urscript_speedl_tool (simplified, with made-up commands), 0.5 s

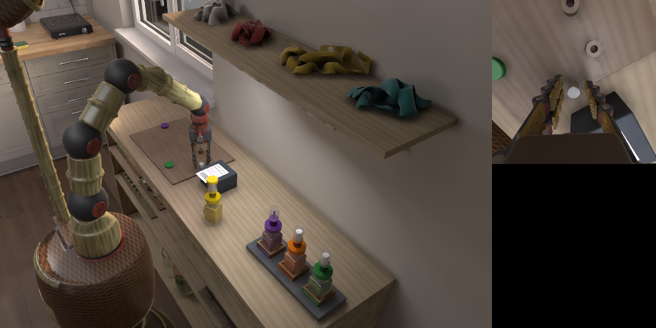R -168 1064 1429, -1 100 0, 99 1 13, 37. Base. Camera 1112, 1 60 80, 100 -2 0

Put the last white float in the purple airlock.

speedl(in_tool([-0.001, 0.000, 0.006, 0.00, 0.00, 0.00]), a=5)
rq_move(216)
set_base([0.000, 0.000, 0.000])
